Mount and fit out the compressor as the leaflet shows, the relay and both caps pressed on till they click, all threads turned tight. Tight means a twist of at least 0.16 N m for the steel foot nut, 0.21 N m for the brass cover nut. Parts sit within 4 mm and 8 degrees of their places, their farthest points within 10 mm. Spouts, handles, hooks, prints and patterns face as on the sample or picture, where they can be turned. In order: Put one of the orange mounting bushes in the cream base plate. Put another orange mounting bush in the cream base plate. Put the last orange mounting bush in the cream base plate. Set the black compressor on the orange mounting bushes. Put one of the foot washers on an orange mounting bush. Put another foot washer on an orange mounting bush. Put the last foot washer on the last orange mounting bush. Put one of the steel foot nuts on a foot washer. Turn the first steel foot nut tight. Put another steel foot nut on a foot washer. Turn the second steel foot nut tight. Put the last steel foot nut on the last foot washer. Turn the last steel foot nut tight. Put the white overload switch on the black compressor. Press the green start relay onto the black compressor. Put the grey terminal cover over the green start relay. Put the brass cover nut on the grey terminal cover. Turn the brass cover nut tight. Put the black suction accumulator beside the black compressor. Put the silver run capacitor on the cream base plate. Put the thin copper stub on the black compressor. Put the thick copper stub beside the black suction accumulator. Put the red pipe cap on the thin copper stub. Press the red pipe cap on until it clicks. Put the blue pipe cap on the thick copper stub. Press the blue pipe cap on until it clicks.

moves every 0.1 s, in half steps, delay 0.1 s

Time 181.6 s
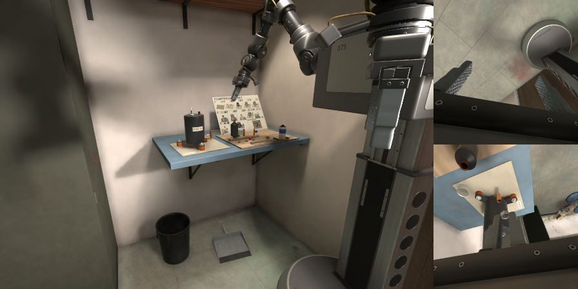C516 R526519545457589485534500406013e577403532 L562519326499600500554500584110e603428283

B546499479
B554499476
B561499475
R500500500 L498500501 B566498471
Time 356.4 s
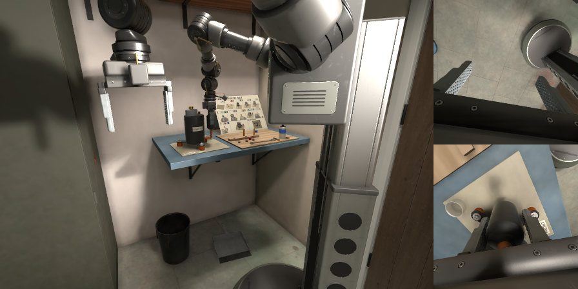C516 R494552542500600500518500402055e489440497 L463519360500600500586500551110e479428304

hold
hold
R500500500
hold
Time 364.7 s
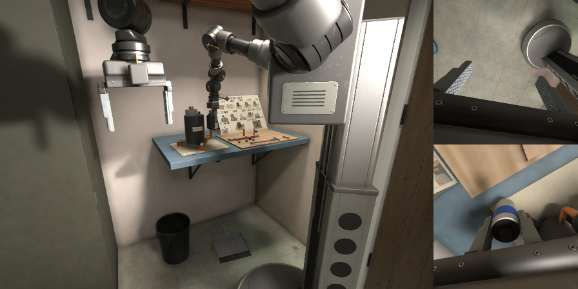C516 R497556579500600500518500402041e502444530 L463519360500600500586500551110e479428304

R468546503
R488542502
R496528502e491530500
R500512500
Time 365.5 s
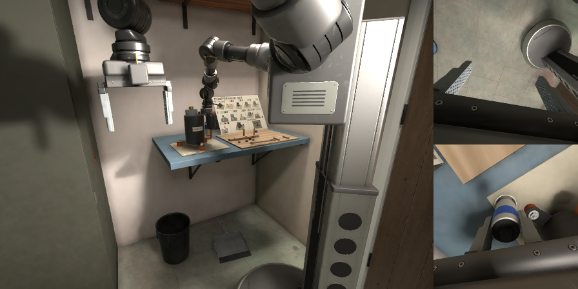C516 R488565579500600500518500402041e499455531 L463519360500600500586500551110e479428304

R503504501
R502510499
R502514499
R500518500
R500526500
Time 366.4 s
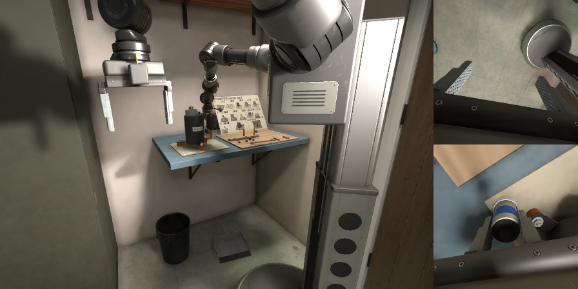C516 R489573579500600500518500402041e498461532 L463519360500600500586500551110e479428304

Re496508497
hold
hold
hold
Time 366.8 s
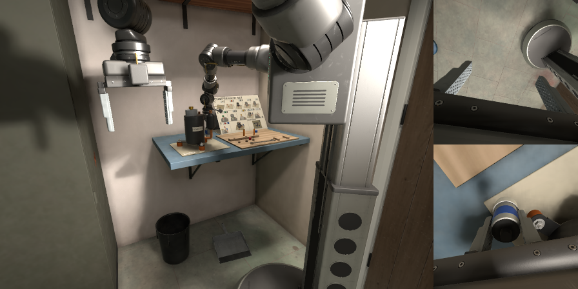C516 R489574579500600500518500402041e497463532 L463519360500600501586500551110e479428304

R500502500500500500510
R500502500500500500508
hold
hold
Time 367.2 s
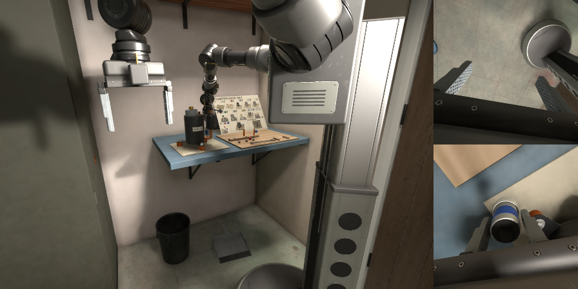C516 R488574579500600500518500402050e497464532 L463519360500600500586500551110e479428304

hold
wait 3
R500488500
R503474501
R509452500
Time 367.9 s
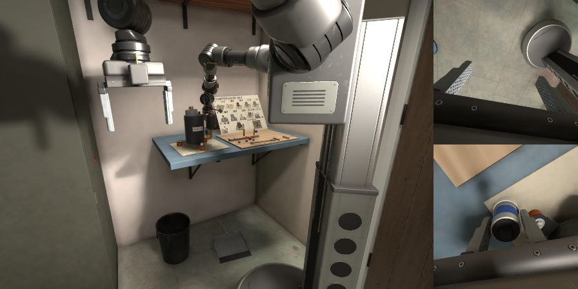C516 R488573579500600500518500402049e497463532 L463519360500600500586500551110e479428304

R521440501500500500493
R538444500
R559458501
R584480502
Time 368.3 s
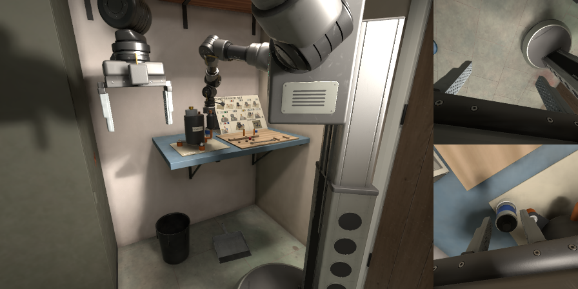C516 R494562579500600500518500402042e498454530 L463519360500600500586500551110e479428304

R604498505500500500493
R617508505
R622510505499500498493
R622510505
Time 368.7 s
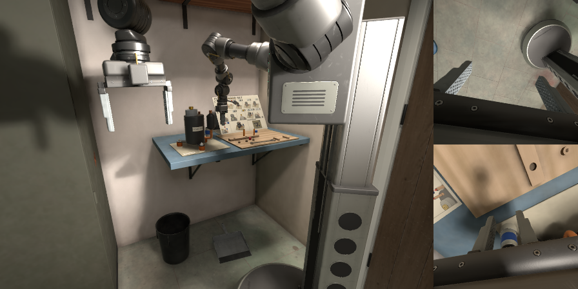C516 R515562580499600500518500402029e502451534 L463519360500600500586500551110e479428304

R623512504500500500493
R621512503500500500500
R621510503
R615510504
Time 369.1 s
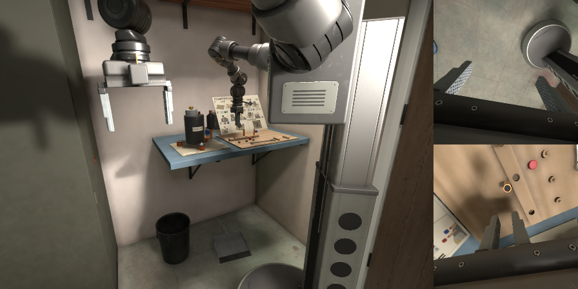C516 R537564581499600500518500402021e509453543 L463519360500600501586500551110e479428304

R604510505
R585508503
R569504503
R547504500
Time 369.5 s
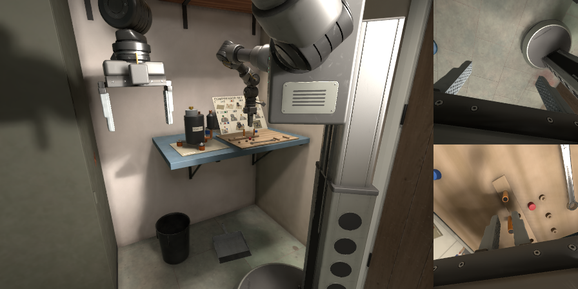C516 R559566582500600500518500402021e520457553 L463519360500600500586500551110e479428304

R530502501
hold
R502500499
hold
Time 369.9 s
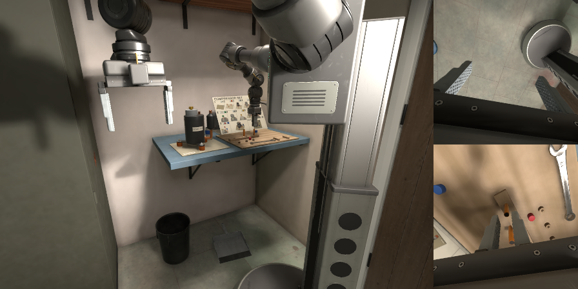C516 R565566582500600500518500402021e524458556 L463519360500600500586500551110e479428304

hold
hold
R502512499
R502526499
R502540499
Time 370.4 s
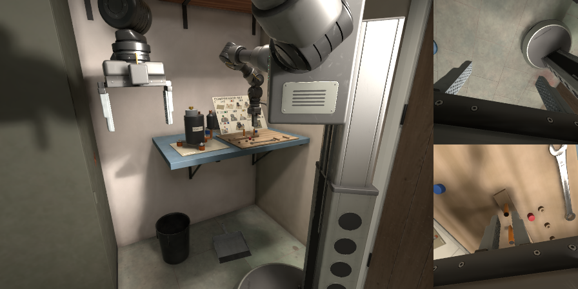C516 R565567582500600500518500402021e524459557 L463519360500600500586500551110e479428304

R500546500
R500540500
R500526500
R500512500
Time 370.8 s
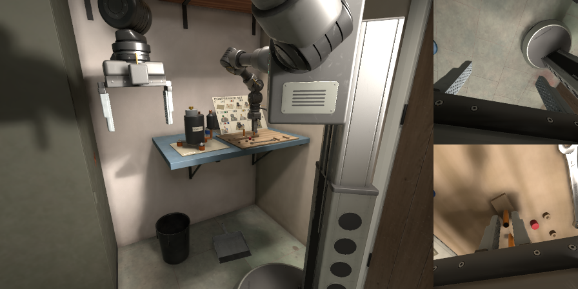C516 R565575582500600500518500402021e525465558 L463519360500600500586500551110e479428304

hold
hold
R500500500500500500479
hold
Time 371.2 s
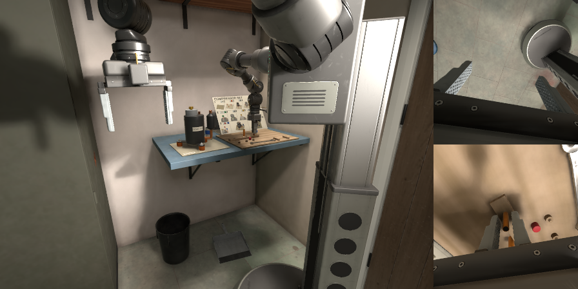C516 R565577582500600500518500402021e526466559 L463519360500600500586500551110e479428304

hold
hold
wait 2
R500486500
R499470498
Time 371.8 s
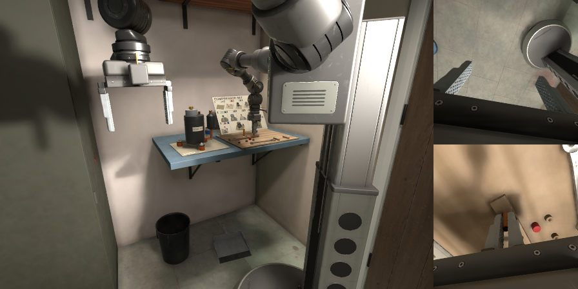C516 R565577582500600500518500402009e526466559 L463519360500600500586500551110e479428304

R494448496
R483432493
R463430485
R440438479500498500500
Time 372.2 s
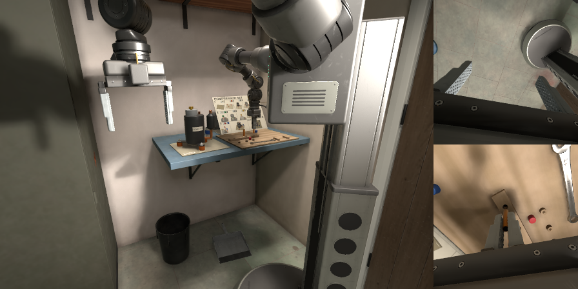C516 R564570582500600500518500402009e523459556 L463519360500600500586500551110e479428304

R415446470e442444435
R398450465500498500500
R389450460500496500500
R391448459
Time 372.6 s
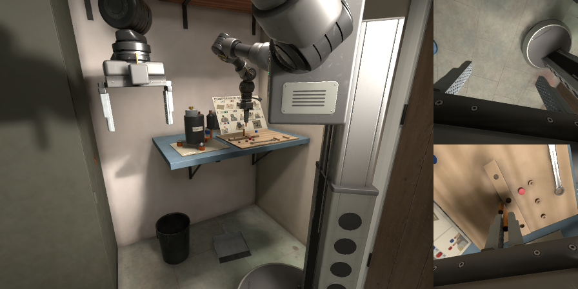C516 R548556576500600501519501402009e512448543 L463519360500600500586500551110e479428304

R389448460498496501500
R390450462
R389450460498496501500
R390450462500496500500
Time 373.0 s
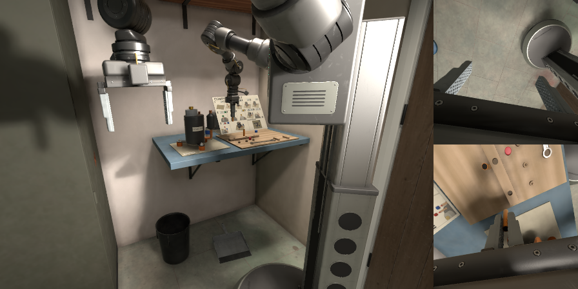C516 R525546568500600500521500402009e501439525 L463519360500600500586500551110e479428304

R392450461
R392450461500498500500e489464427
R392450461500496500500
R393452463
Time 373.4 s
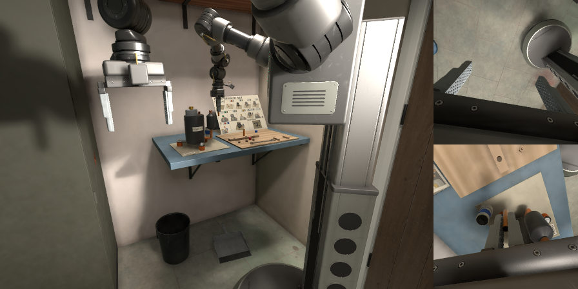C516 R503536560500600500523500403009e496432507 L462519360500600500586500551110e479428304

R407458467
R420464471498498501500
R440474479
R459486485
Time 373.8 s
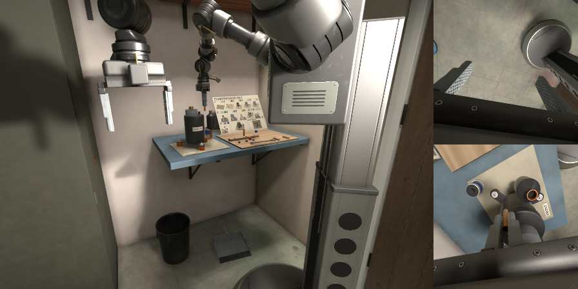C516 R484527553501600500525500403009e496427497 L463519360500600500586500551110e479428304

R478500491501498502500
R489510497
hold
R500504500
